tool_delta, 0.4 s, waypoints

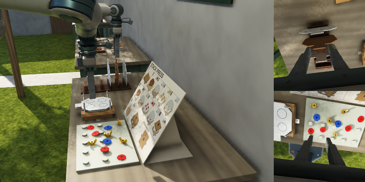R -193 404 984, 0 100 0, 21 0 -98, 40. L -133 379 1549, -5 100 -1, 21 0 -98, 52. Base. Camera 596, -1 37 93, 100 2 0

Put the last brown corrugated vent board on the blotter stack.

R500500500 L510501530500472500500 B500500500
